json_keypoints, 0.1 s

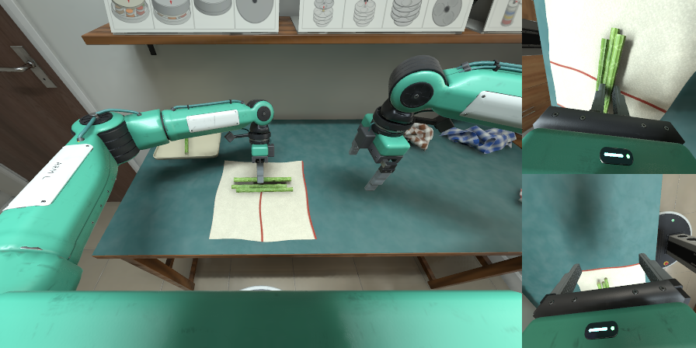R 446 -259 944, 0 0 -100, -100 -1 0, 110. L 518 0 811, -45 -2 -89, 89 1 -45, 15. Base. Head 0 50. Camera 132 -2 1295, 64 0 -77, 0 -100 0
{"right": {"points": [445.2, -258.7, 1064.3, 510.7, -257.7, 944.6, 380.7, -259.5, 944.1]}, "left": {"points": [571.5, 2.5, 918.2, 533.1, 0.7, 803.2, 502.1, 0.3, 818.8]}, "base": [0.0, 0.0, 0.000], "head": [-0.002, 0.874]}

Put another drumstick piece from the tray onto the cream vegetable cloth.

{"right": {"points": [445.2, -258.8, 1064.3, 510.7, -257.9, 944.6, 380.7, -259.7, 944.0]}, "left": {"points": [571.4, 2.6, 912.4, 531.4, 0.9, 798.2, 503.6, 0.5, 812.1]}, "base": [0.1, 0.1, 0.000], "head": [-0.002, 0.871]}
